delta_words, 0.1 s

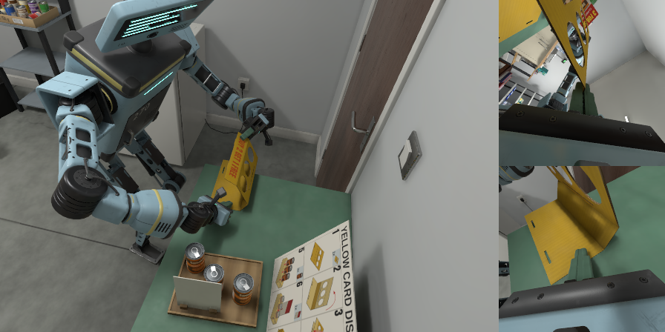R -2 886 676, 48 56 68, 83 -1 -56, 0. L 35 749 878, -47 -18 -86, 52 -85 -10, 1. Base. Camera 1723, 6 71 70, 100 -8 0

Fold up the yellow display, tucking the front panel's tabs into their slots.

R left 1 down 5 tipleft 1 open 2 L left 12 down 8 away 2 tipnear 2 tipright 9 close 1 B500500500
